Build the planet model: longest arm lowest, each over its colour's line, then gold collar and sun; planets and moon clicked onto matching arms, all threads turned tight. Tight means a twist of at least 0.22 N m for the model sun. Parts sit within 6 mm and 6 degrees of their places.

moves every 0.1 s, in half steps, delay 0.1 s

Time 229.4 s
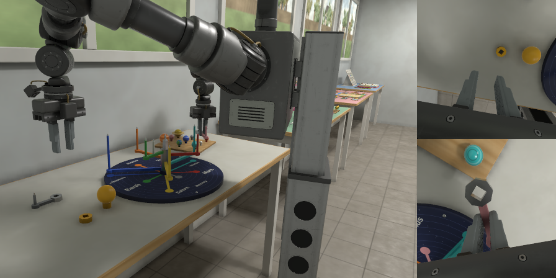C515 R494591604500600500589500545011e524499651 L411564443500600500554500584026e441473394

R445432441500398500500e432430453
R446430438498396501500e437420446
R452438439499396498500e443432445
R452444436500396500500e445446443
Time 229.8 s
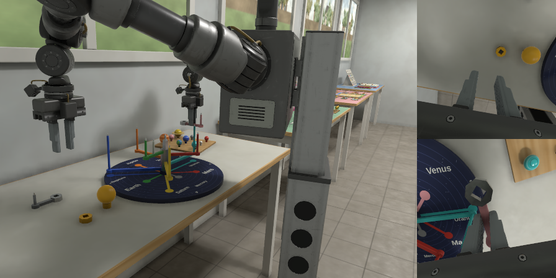C515 R483577593500600500538500593011e510484641 L411564443500600500554500584026e441473394

R454462435500398500500e442468446
R455478434498398501500e443476445
R457490432497396500500
R459494431498396501500
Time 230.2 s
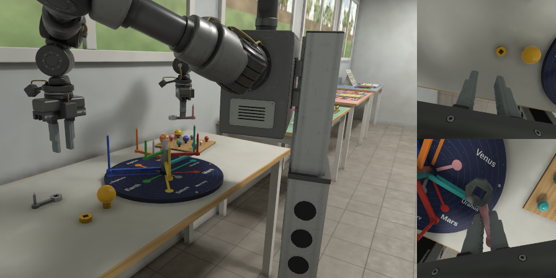C515 R473569578500600500460500592011e495475627 L411564443500600500554500584026e441473394

R462496429500394500500
R465496427500394500500
R467496426500396500500e451490434
R468500427498400501500e457490432
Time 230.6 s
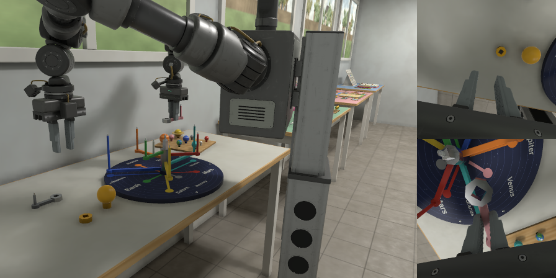C515 R466568566501600500413500550011e487475618 L411564443500600500554500584026e441473394

R474508435498412501500
R479516446498428501500
R487518465498452501500
R493518480500472500500
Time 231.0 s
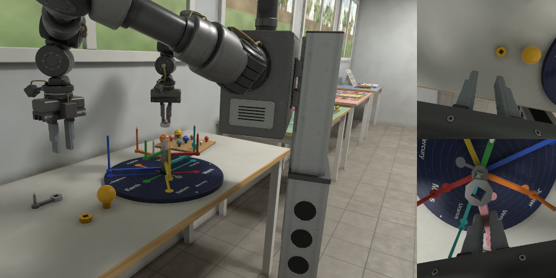C515 R461569553500600500400500491011e479475605 L411564443500600500554500584026e441473394

R497510492500488500500
R500504497
hold
hold
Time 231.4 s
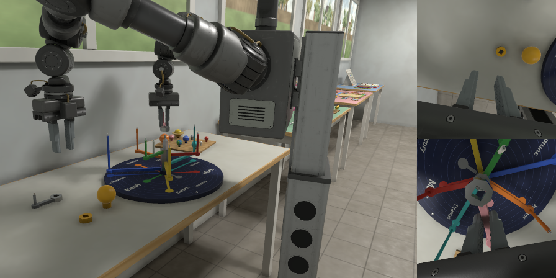C515 R459572550500600500402500478011e476476602 L411564443500600500554500584026e441473394

hold
R501516502
R500534503
R501548502
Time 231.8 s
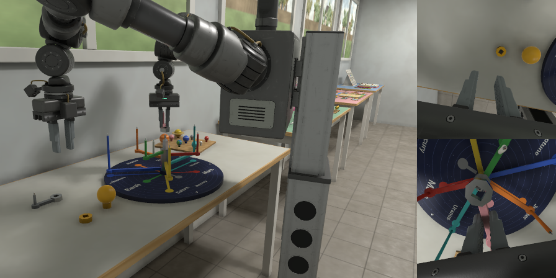C515 R460574550500600500402500479011e476477602 L411564443500600500554500584026e441473394

R498552501
R500554500
R500550500
R500542500
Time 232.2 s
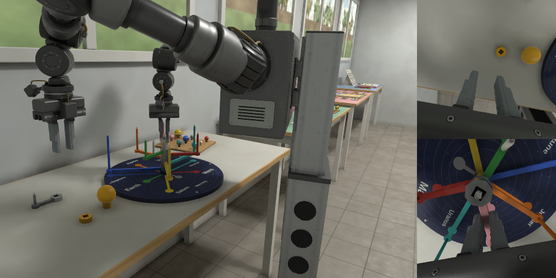C515 R460584550501600500402501479011e473485602 L411564443500600500554500584026e441473394

R500530500
R500516500
hold
hold
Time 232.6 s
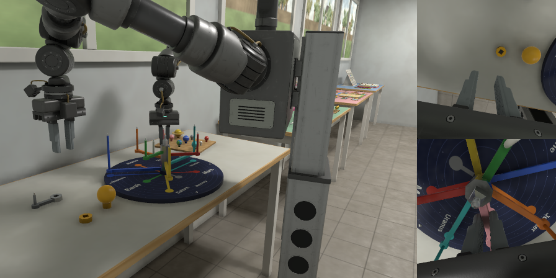C515 R460590550500600500402500479011e472491602 L411564443500600500554500584026e441473394

R500500500500500500515
hold
hold
hold
R503496500 L498502501500504500506
